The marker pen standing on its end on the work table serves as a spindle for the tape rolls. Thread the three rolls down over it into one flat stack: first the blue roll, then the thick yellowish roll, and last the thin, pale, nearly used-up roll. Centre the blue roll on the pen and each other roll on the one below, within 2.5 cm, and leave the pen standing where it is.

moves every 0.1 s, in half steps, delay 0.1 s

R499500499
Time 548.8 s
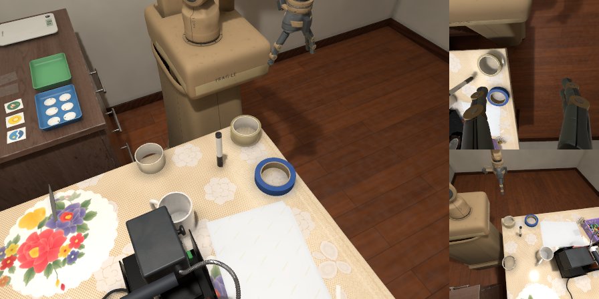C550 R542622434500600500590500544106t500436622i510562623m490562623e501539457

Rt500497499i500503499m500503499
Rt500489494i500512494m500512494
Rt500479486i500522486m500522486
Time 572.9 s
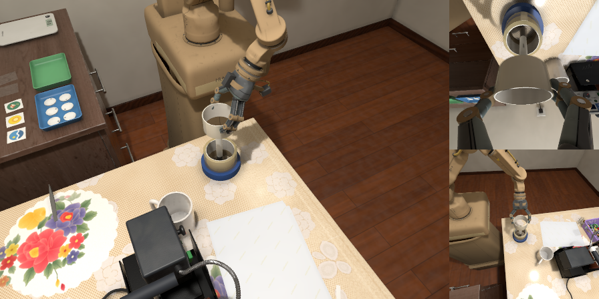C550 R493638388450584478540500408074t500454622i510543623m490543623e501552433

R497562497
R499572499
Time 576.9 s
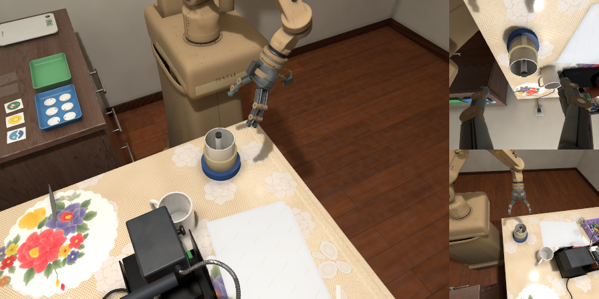C550 R507631394450584478540500408106t500439622i510560623m490559623e507552438

hold
hold
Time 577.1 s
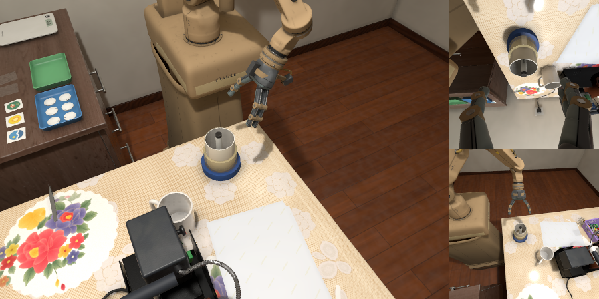C550 R507631394450584478540500408106t500439622i510560623m490559623e507552438

hold
hold
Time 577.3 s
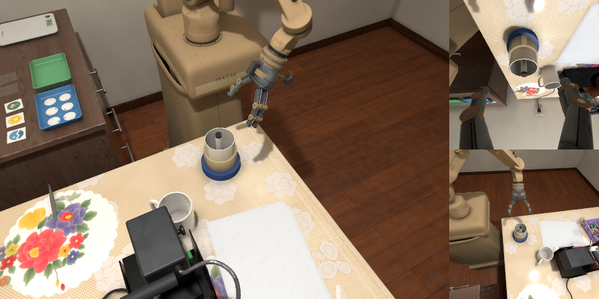C550 R507631394450584478540500408106t500439622i510560623m490559623e507552438

done
